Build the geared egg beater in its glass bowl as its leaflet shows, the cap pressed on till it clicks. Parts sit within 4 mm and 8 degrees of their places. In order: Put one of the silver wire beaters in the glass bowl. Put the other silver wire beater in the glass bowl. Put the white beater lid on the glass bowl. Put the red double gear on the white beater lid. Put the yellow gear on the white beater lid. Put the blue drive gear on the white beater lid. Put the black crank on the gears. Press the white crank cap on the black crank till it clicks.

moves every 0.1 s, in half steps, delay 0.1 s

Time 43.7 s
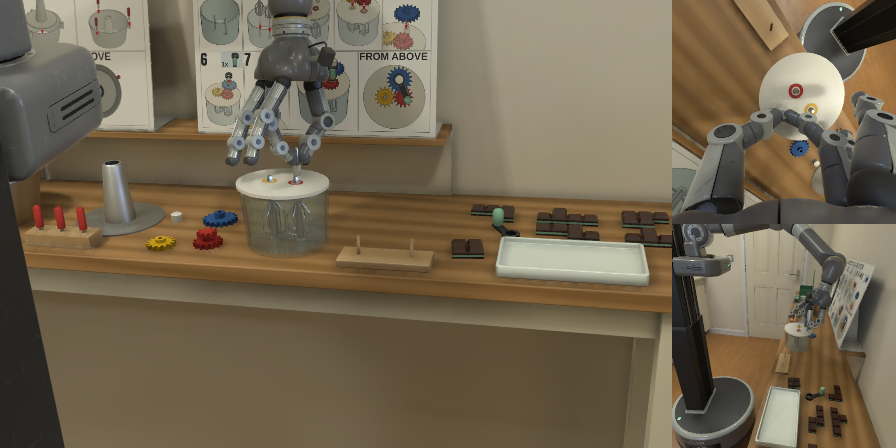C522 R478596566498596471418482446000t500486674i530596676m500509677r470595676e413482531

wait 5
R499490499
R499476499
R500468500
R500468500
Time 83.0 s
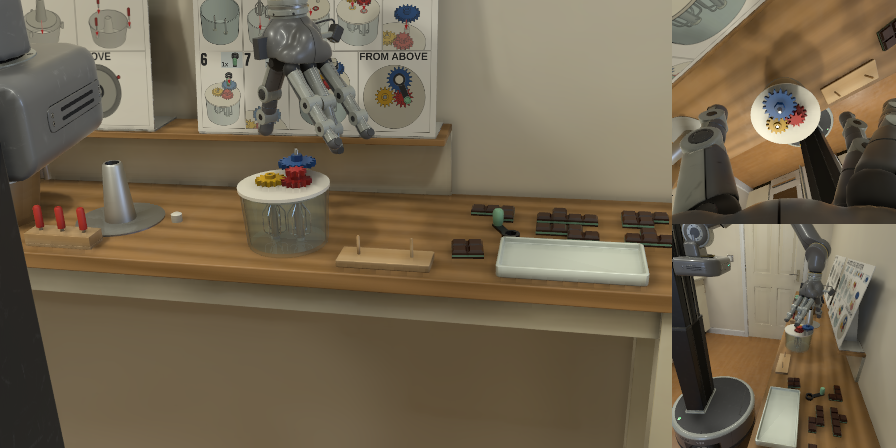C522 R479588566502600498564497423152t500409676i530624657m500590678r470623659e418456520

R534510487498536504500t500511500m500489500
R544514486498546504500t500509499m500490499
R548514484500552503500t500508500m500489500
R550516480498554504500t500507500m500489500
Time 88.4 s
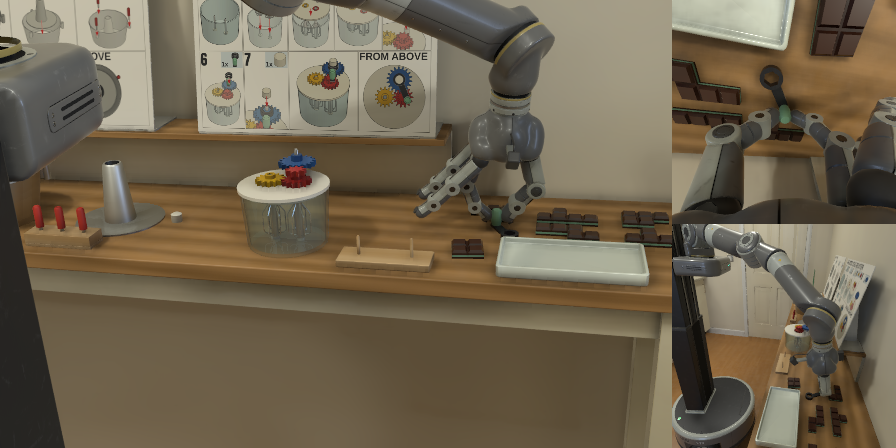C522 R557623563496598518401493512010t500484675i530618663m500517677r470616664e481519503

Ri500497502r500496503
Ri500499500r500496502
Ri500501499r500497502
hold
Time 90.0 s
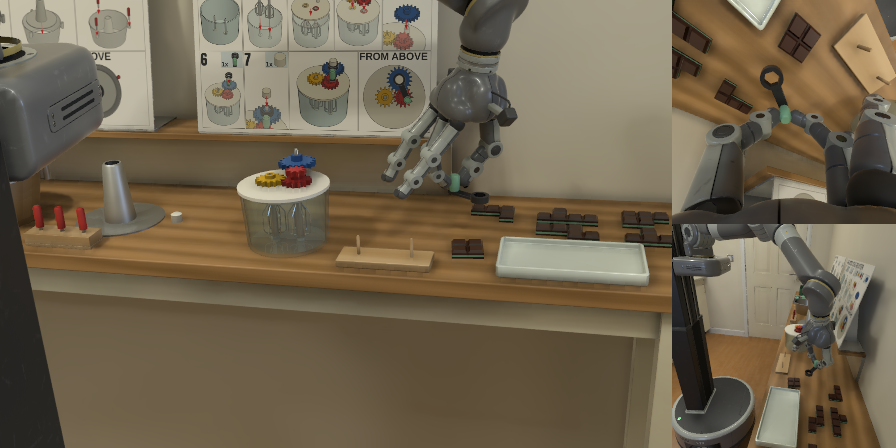C522 R538607560483598514410491456009t500484675i530608670m500517677r470599674e470495513

R458480496501446504500e494480503
R458480496501448504500
R458480496498448504500
R456480497498446504500
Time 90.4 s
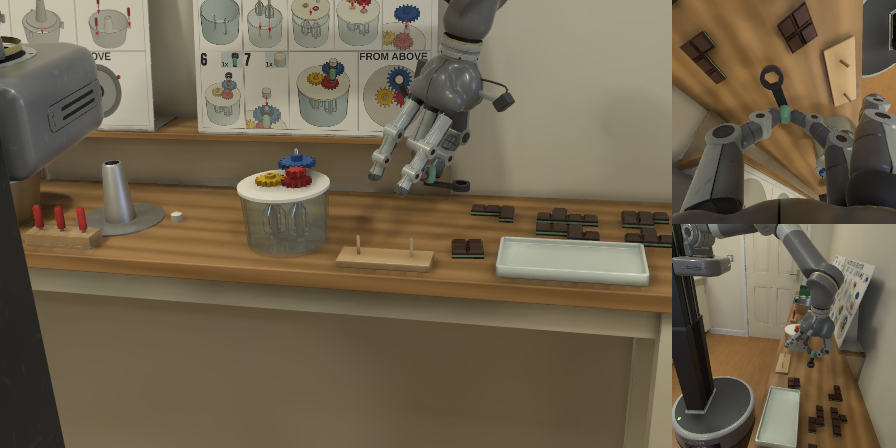C522 R529602559477597507436490424009t500484675i530608670m500517677r470595676e467489515

R456478497498446504500
R456480495498448504500
R456480497498448504500
R456480497498448504500
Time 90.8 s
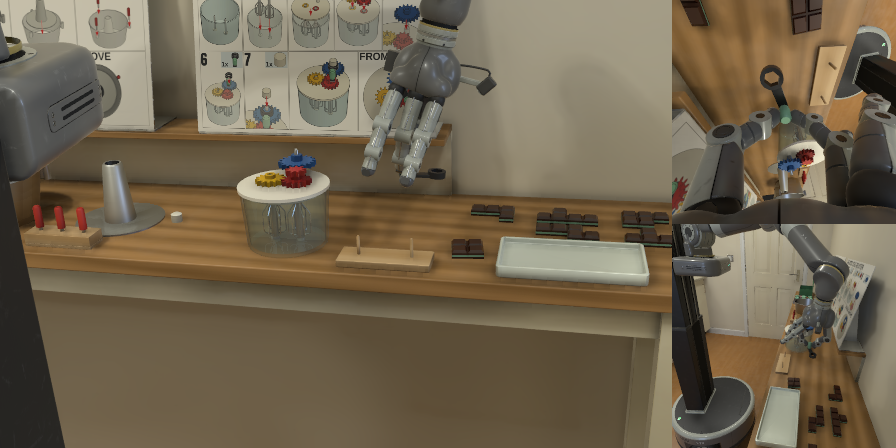C522 R519598558474596496473488404009t500484675i530608670m500517677r470595676e461485517

R458480496498446504500
R456478497497446503500
R455478496497448503500
R455480496497448503500
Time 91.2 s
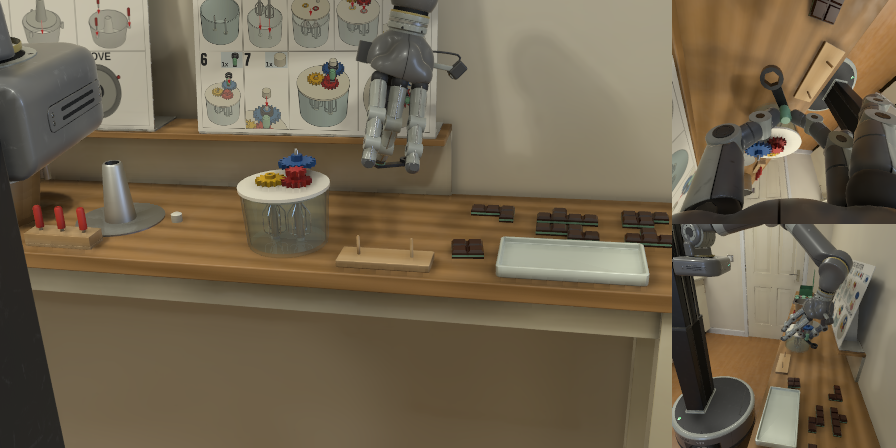C522 R509593557476596484515487402009t500484675i530608670m500517677r470595676e453481521

R458480496497448503500
R456480497496448501500
R456478497496446501500
R455480496496446501500
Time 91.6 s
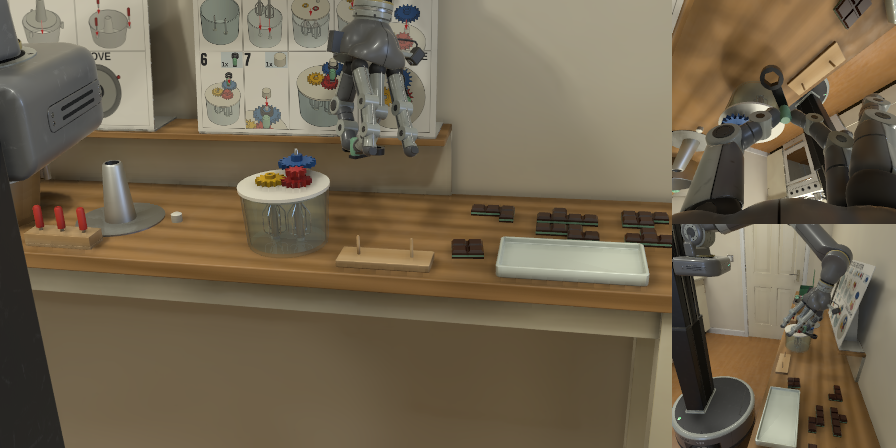C522 R500589556483595474553487416009t500484675i530608670m500517677r470595676e442475523

R455480496496448501500e450466500
R455480496496448501500e448464497
R456478495496446501500
R456478495496448501500
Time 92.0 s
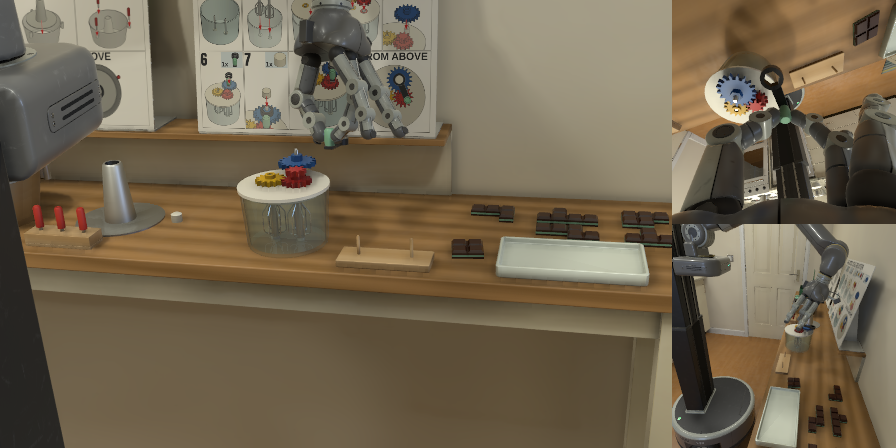C522 R490584555494594467582486445009t500484675i530608670m500517677r470595676e430467524

R456482497496450501500
R463500499496462501500
R472516502499476501500
R484516504499488501500
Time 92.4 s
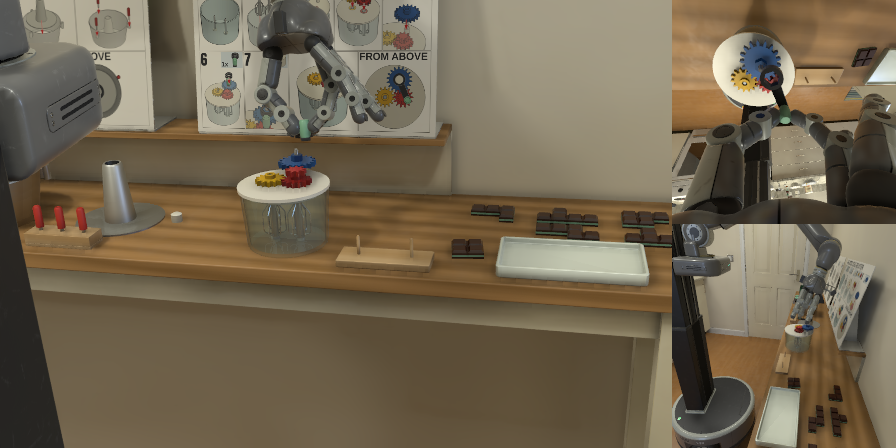C522 R481581555506593464597486479009t500484675i530608670m500517677r470595676e418461523

hold
hold
hold
R500508503503502500500
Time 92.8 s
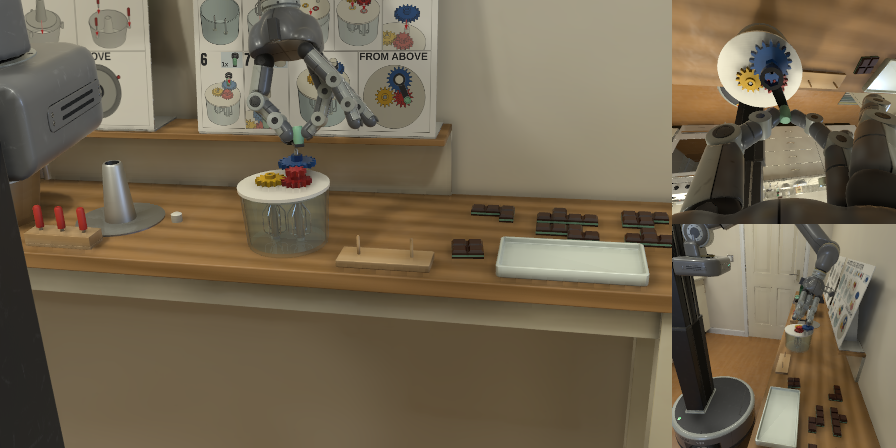C522 R479583555507593464598486484009t500484675i530608670m500517677r470595676e417462523

R500514503504504499500
R500516500
R500514500
R500512500
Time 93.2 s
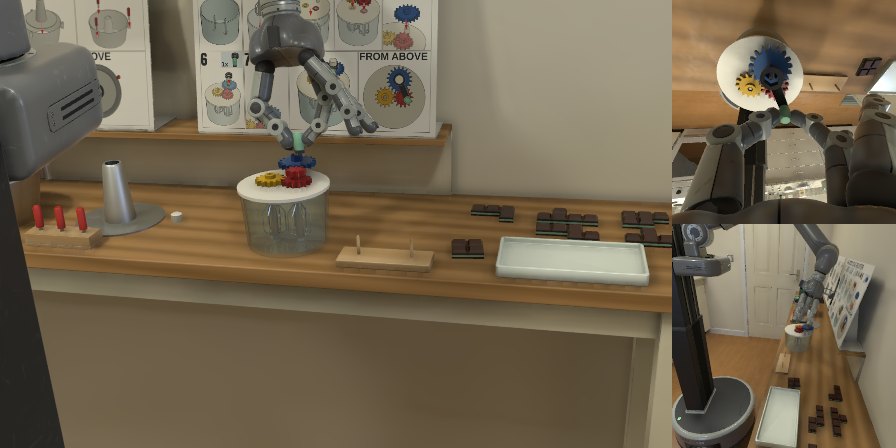C522 R479586555507594466597486482009t500484675i530608670m500517677r470595676e417463524

R500508500
R500504497
R500502494
R500500494
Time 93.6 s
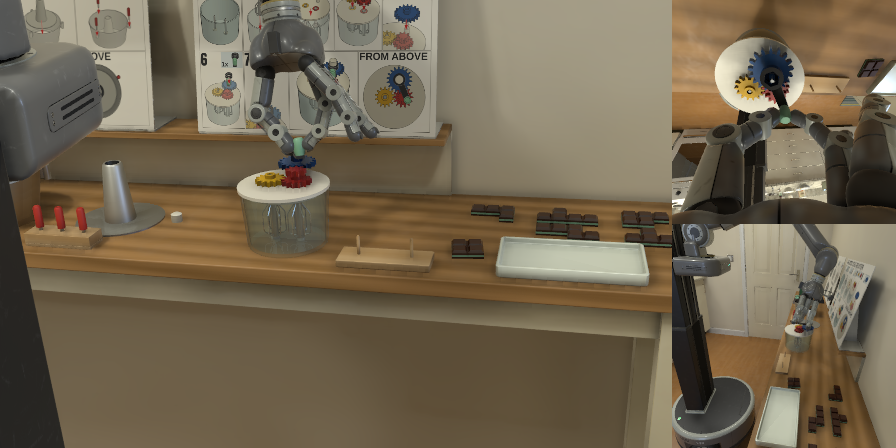C522 R479588555507594466597486482009t500484675i530608670m500517677r470595676e417464524

R502502496503500500500
R502506496508500503500
R500508494514500503500
R502512496517500503500
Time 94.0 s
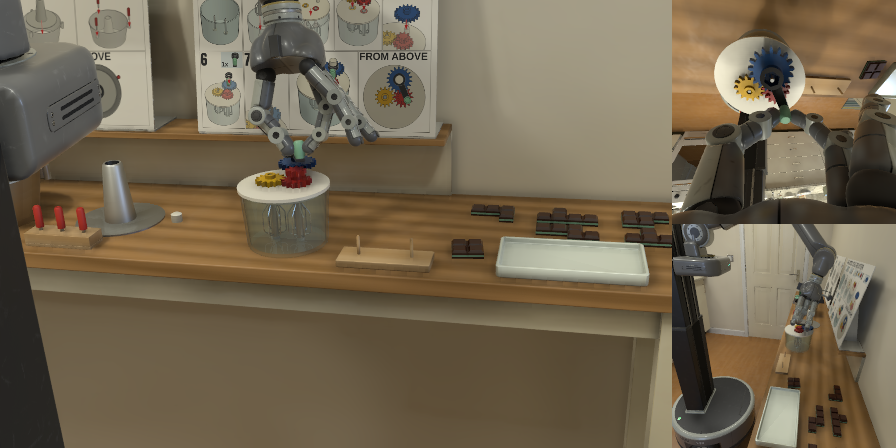C522 R479589554506595470598488482009t500484675i530608670m500517677r470595676e417462523

R500514497517500503500
R500512497514500500500
R500510497511500500500
hold
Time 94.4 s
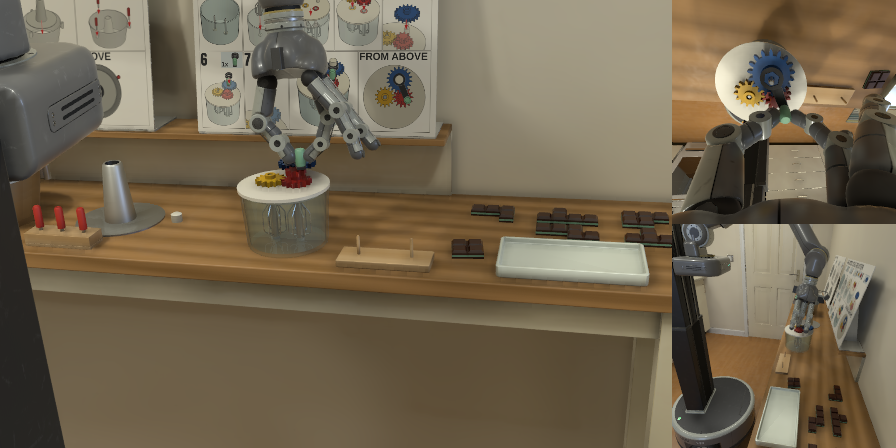C522 R479592554505598481598491481009t500484675i530608670m500517677r470595676e419458521

hold
Rt500519491m500468483r500499501
Rt500507498m500488496r500500501
Rt500499500m500501500r500500499
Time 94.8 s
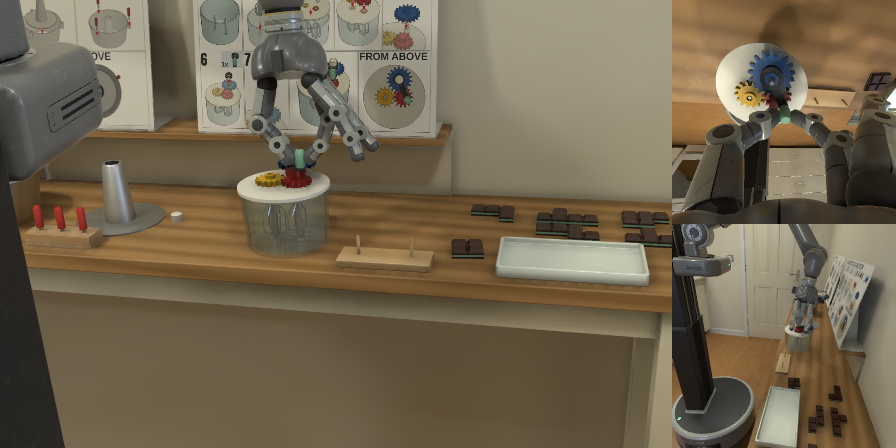C522 R479592554505598482598492481010t500484675i530608670m500517677r470595676e420457520

Rt500498500m500502500r500500499
Rt500497500m500503500
Rt500496500m500503500r500501500
Rt500493500i500508494m500505500r500515493
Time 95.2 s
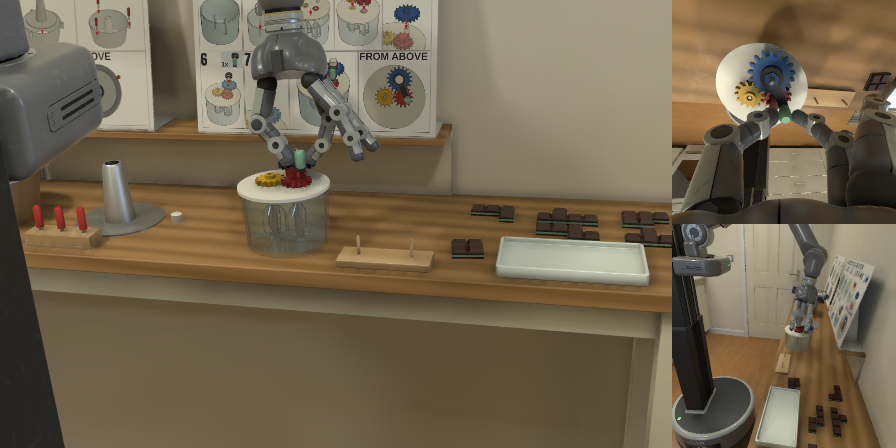C522 R479592554505598482598492481016t500481675i530608670m500520678r470595675e420457520

Ri500511492m500503500r500517491
Ri500508494r500520488
Rr500516488
Ri500505496r500512491
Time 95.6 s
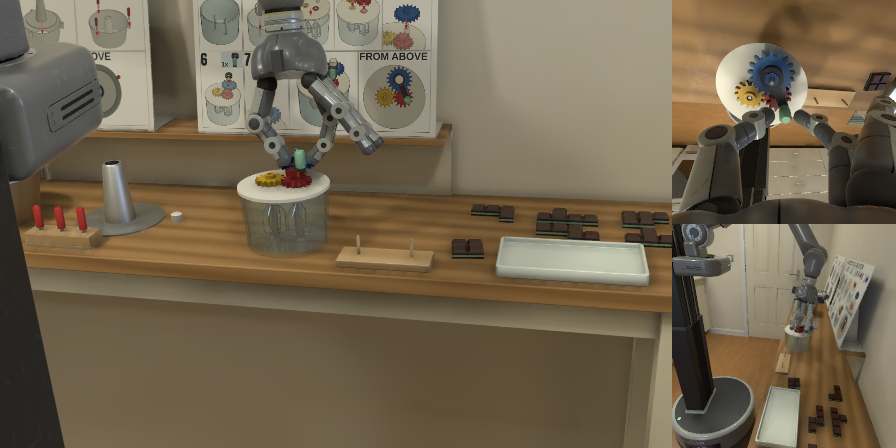C522 R479592554505598482598492481025t500475675i530615665m500524678r470614665e420457520

Rr500507494
Ri500505496r500504497
Ri500505495
Ri500505495
R500496500
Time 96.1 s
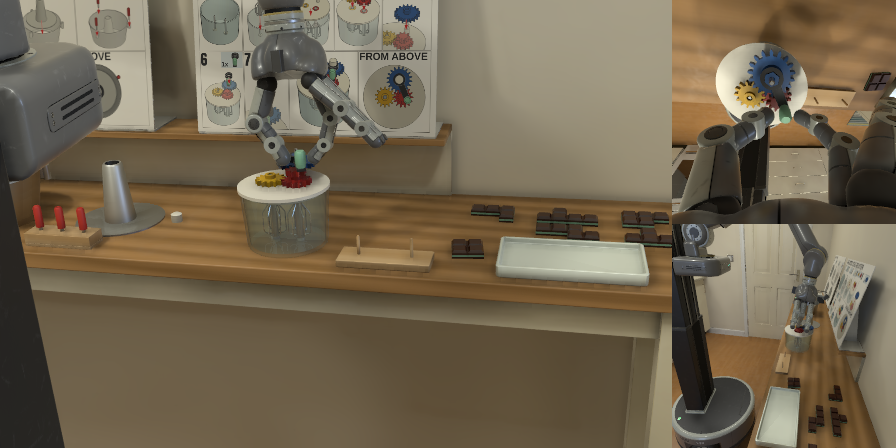C522 R479592554505598482598492481026t500475675i530620661m500524678r470625657e420457520

R500480500i500503497
R500462500
R496454501i500503497
R493460504i500507494
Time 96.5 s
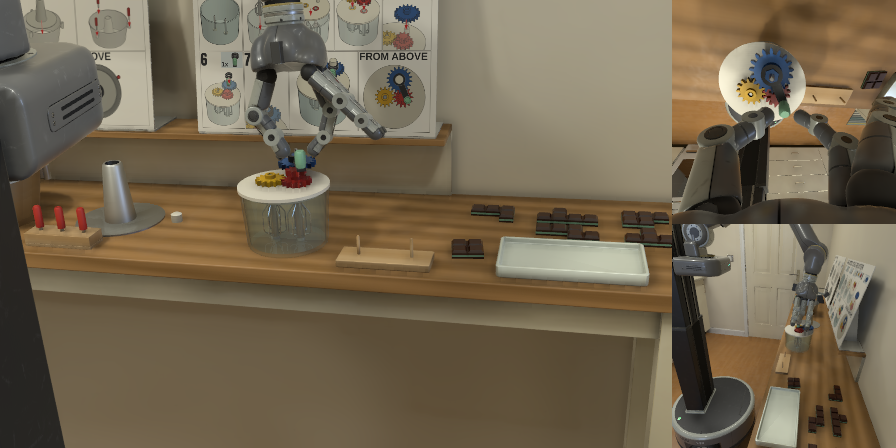C522 R479588554505598483598492481026t500475675i530618663m500524678r470625657e419454519

R494476503i500507494
hold
hold
hold
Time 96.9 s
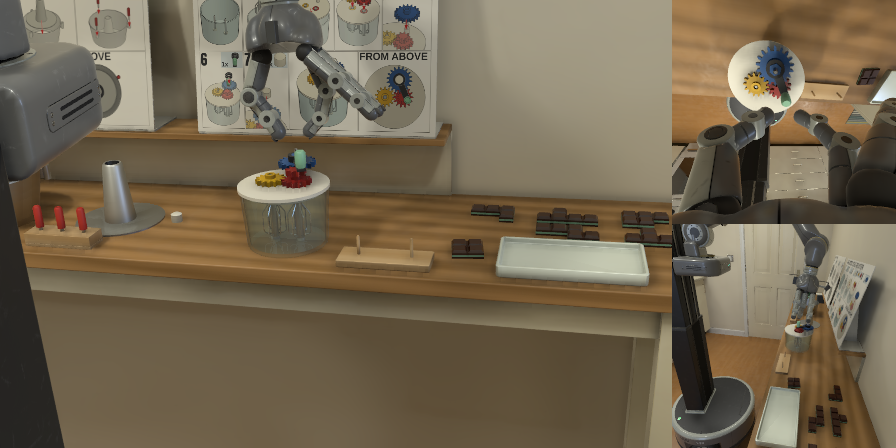C522 R478582554505598483598492481026t500475675i530624658m500524678r470625657e417451517

Rt500499501m500501501
Rt500490504m500510503
Rt500468507m500531506
Rt500448504m500550503
Rt500443497m500550498
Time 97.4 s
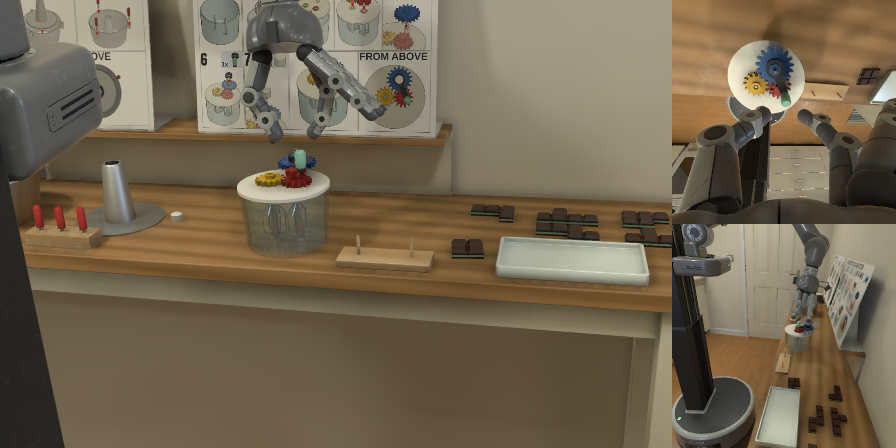C522 R478582554505598482598492481046t500465679i530625657m500535681r470625657e417451517

Rt500461494m500539494
Rm500521495
Rt500489496
hold
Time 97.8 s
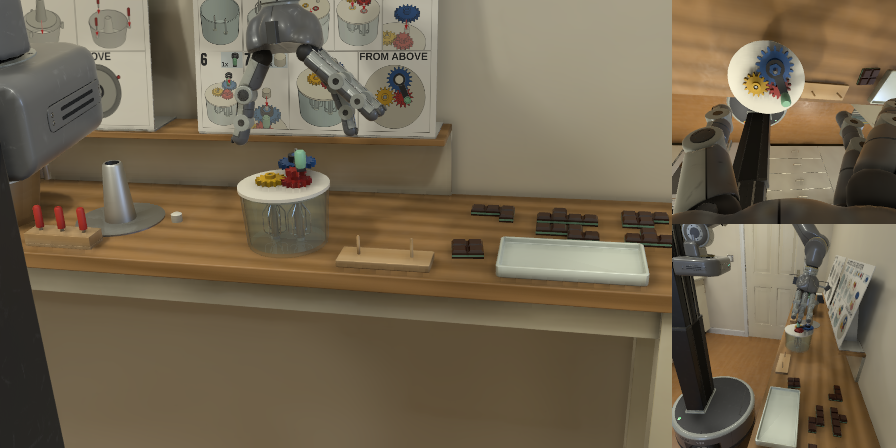C522 R478582554505598482598492481152t500413678i530625657m500588679r470625657e417451517

R497496497t500500499m500497500
R483482485t500511500m500488500
R467468477500504500500
R448480486503516497500t500510499m500490499
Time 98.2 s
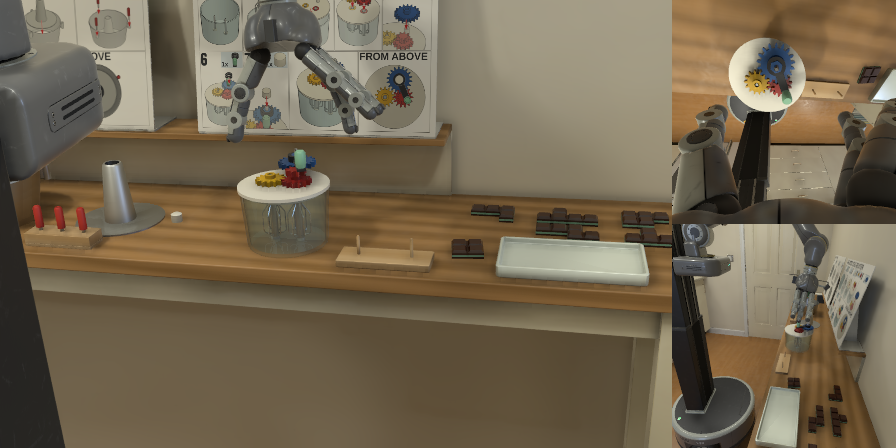C522 R477581553505598482598492481150t500412677i530625657m500585679r470625657e416449515

R439506503506530494500t500508499m500490499
R434532524507540493500t500507499m500489499
R431548538510548490500t500506500m500489500
R430554539510550490500t500507500m500488500
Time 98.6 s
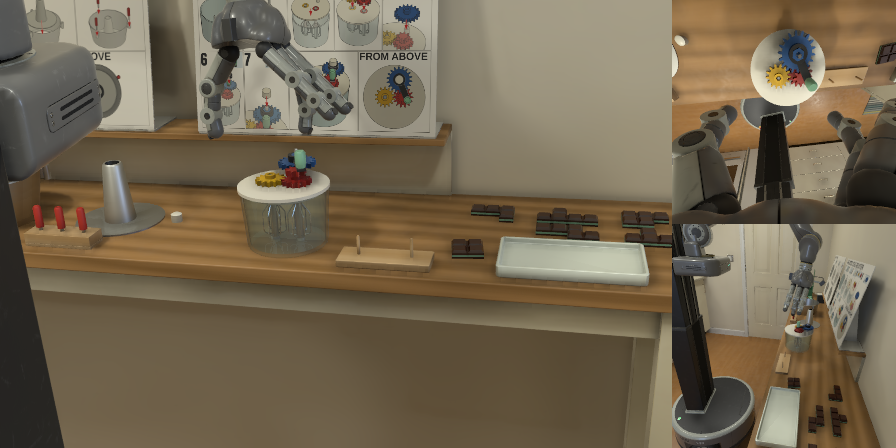C522 R462583555505599486589489456121t500425676i530625657m500569678r470625657e404448515

R430552539512550492500t500507500m500487500
R431552541513550490500t500508500m500488500
R433552539512552489500t500508500m500488500
R430552539513552490500t500509500m500488496
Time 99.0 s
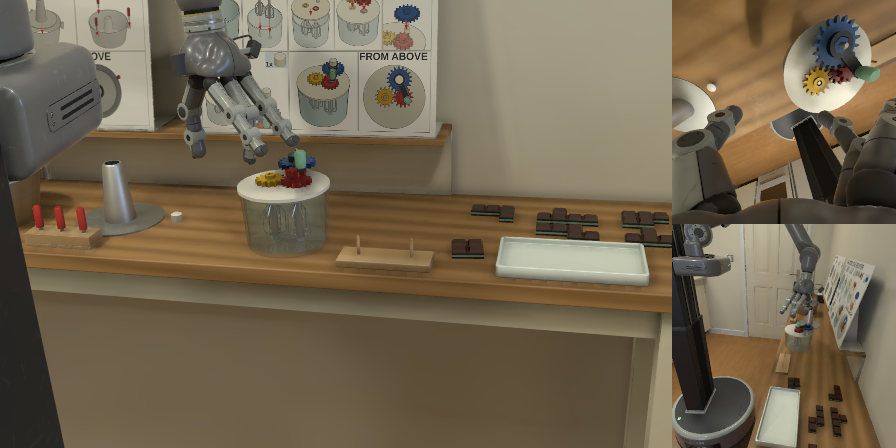C522 R448593563508599491568488427101t500431676i530625657m500556678r470624657e394455518

R428554541513550490500t500509500m500488491
R430554539512550492500t500510500m500487485
R431554541512550492500t500510500m500488486
R439552547510544490500t500510500m500489491
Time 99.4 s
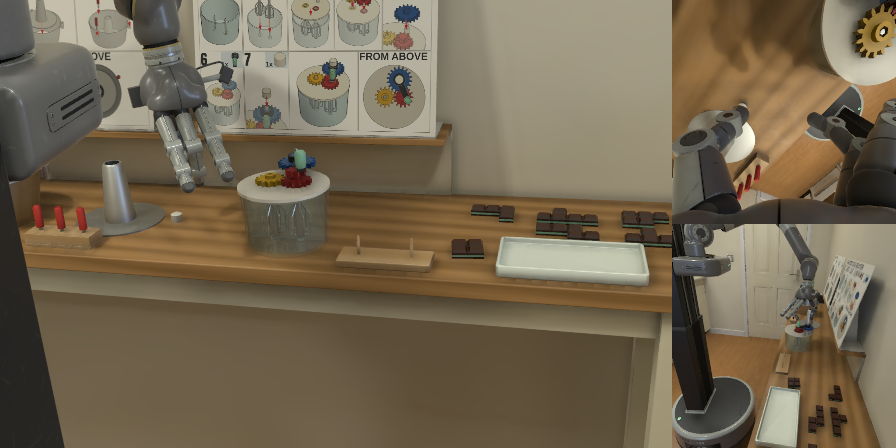C522 R433605572513599495532491406075t500441676i530625657m500539669r470624657e380467520

R449552551509534492500t500510496m500490496
R468546550507520496500t500511490m500494499
R489536546t500512486m500496500
R499518528501500501500t500512485m500498500
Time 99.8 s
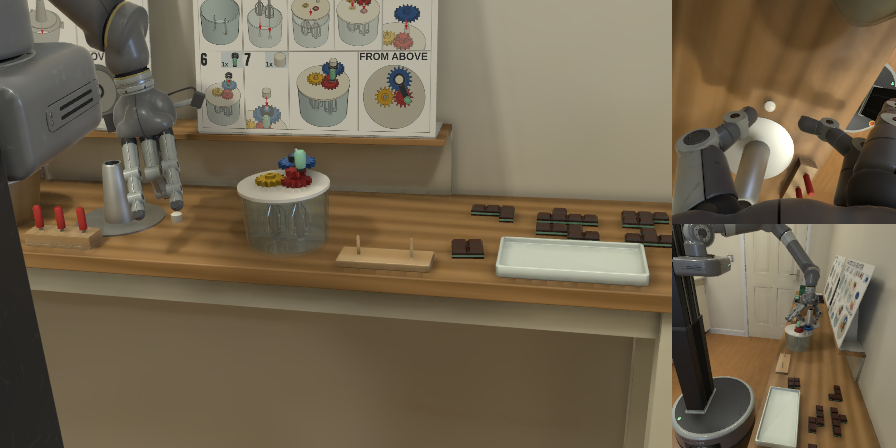C522 R422617583518598497506496400050t500454673i530625657m500527660r470624657e370483522

Rt500511490
Rt500508495
Rt500506499
Rt500502502
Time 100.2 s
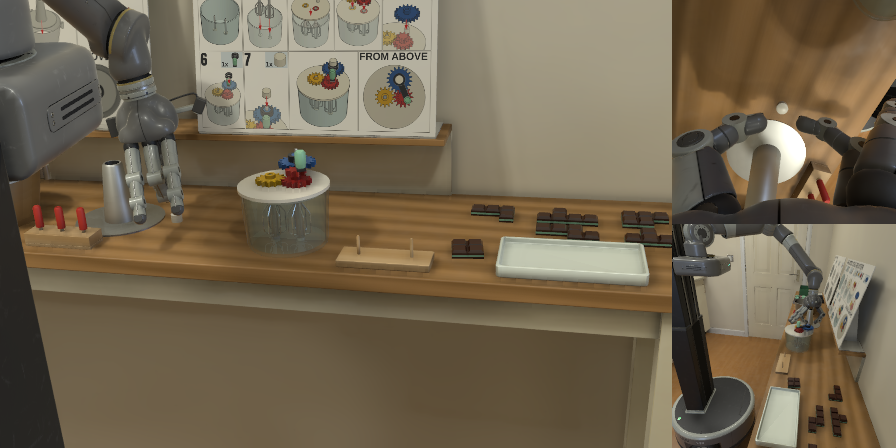C522 R422619586517598497506496400034t500468658i530625657m500525660r470624657e372486523

Rt500503499i500498501m500492497r500498502
R500504500t500503500i500500499m500499500r500500499
R503518500i500501499m500501501
R506532500
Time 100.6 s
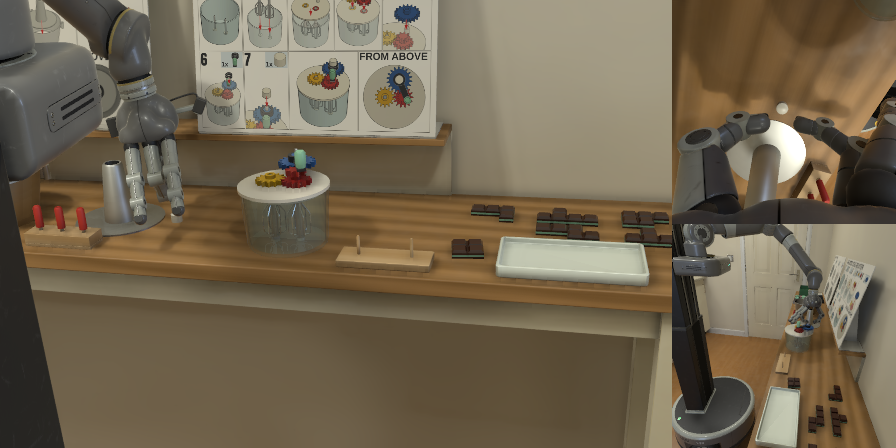C522 R422619586517598498506497400027t500471658i530623658m500521659r470624658e372487523

R506536500r500503497
R503530500m500501500r500503497
R501524499r500503497
R501516499
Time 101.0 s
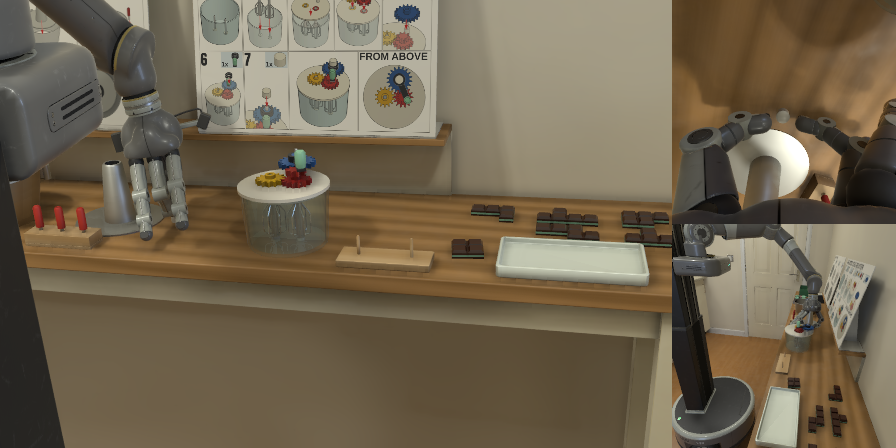C522 R423626586517598497506496400029t500473658i530625657m500525660r470620661e373492525

Rr500503497
Rr500503497
R500500500r500503497
Rr500504497
